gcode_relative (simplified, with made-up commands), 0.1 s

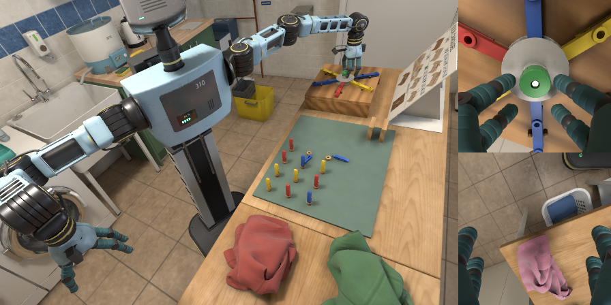R 361 -439 258, 0 0 -100, 0 100 0, 112, tips 19 -66 131, 19 66 131, -19 66 131, -19 -66 131. L 163 782 128, 0 0 -100, -76 65 0, 37, tips 18 26 131, 19 -27 131, -19 -26 131, -19 26 131. Base. Camera 802 -257 776, -66 32 -68, 58 79 -19

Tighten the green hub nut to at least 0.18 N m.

T2 G91 G1 X-4.3 Y0.9 Z0.5 A-0.3 B-0.2 C12.3 S36.5
